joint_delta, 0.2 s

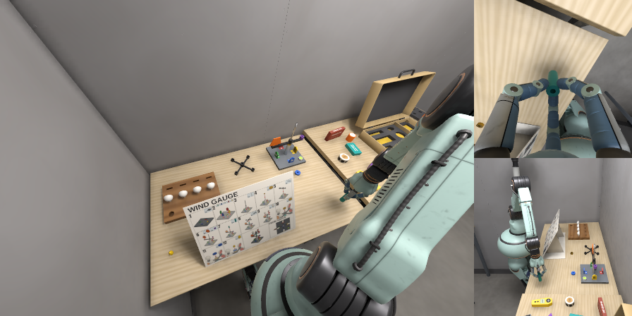R joints 60 36 114 12 27 118, 212 -394 98, 1 1 -100, -99 14 -1, 16, tips 0 -16 146, 14 7 146, -13 8 146. Torso joints 305. Base. Camera 42 189 771, 60 -17 -78, -27 -96 0

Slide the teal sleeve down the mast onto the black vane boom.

R468449481494571504485t500513494i484492491m515490491 B500500500
